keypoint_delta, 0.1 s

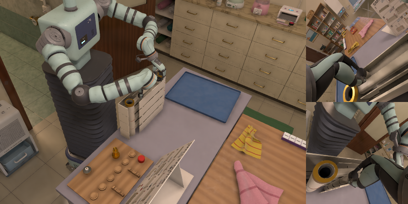R -31 868 956, -1 100 -1, -17 1 98, 12, tips 13 21 105, 13 56 106, 6 37 61. L 67 868 1096, 0 100 1, -89 -1 46, 13, tips 13 -21 105, 13 -56 105, 5 -37 62. Base. Camera 1968, 3 69 72, 100 -4 0

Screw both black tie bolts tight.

R500500500488499513511499488t501512497i501489497m500500497 L499500501519499500483499497t501488497i502511497m500500497 B500500500
